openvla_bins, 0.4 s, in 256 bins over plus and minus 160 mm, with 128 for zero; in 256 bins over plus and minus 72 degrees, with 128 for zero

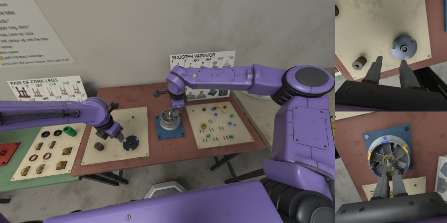R 39 6 593, 0 60 80, -15 -79 60, 13. L -238 121 541, 0 59 80, 93 30 -22, 42. Base. Head -9 53. Camera 605, 0 -61 -80

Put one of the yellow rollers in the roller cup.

128 133 134 128 128 128 0 128 128 128 128 128 128 113 128 128 128 128 128
